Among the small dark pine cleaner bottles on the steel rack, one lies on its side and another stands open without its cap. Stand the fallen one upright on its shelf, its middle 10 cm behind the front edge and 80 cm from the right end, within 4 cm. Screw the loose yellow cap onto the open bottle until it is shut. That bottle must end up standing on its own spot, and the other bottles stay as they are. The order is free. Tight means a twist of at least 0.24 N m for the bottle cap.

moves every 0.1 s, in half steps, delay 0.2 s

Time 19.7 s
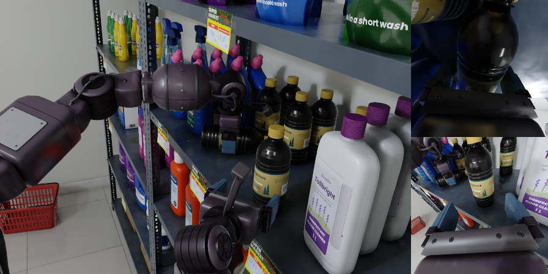C526 R526601396547508588588500453094e512665303 L522619494505597522486522404088e434579470

R500500500
L500502500500500500493
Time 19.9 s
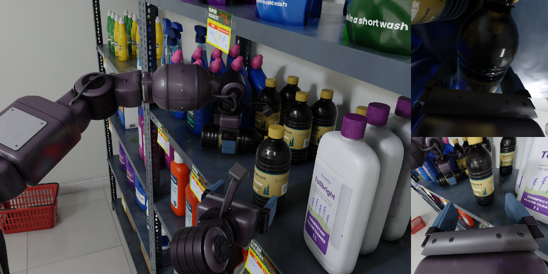C526 R525601395547508588588500453094e512665302 L522619494505597522486522404088e434579470

hold
L500500500
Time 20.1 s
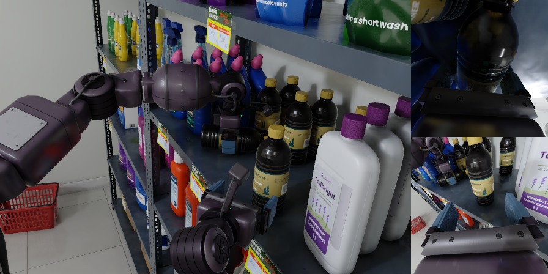C526 R525601395547508588588500453094e513665302 L522619494505597522486522404088e434579470

L500498500500500500493
hold
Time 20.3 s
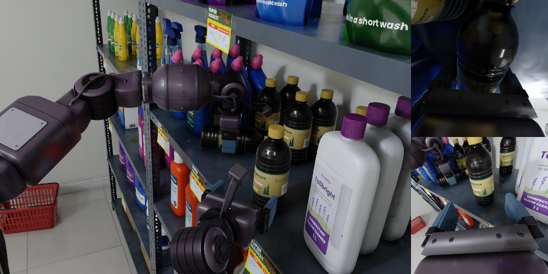C526 R525601395547508588588500453094e512665302 L522619494505597522486522404081e434579470

L500500500500500500493
hold
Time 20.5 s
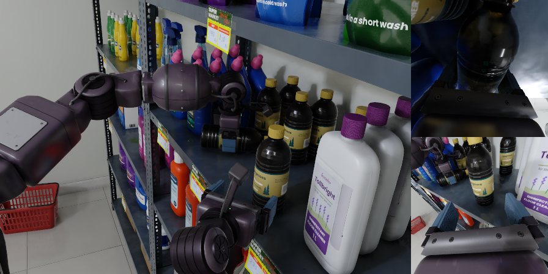C526 R525601395547508588588500453094e512665302 L522619494505597522486522404074e434579470

L500500500500500500493
hold
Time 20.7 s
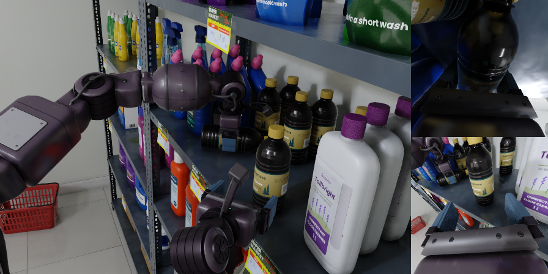C526 R525601395547508588588500453094e512665302 L522619494505597522486522404069e434579470

hold
hold
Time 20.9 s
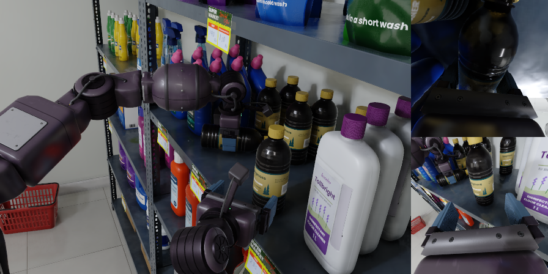C526 R525601395547508588588500453094e512665302 L522619494505597522486522404067e434579470

L500496500500500500493
L502492499502500499504
L500482496503496493500
L499472491505492488500
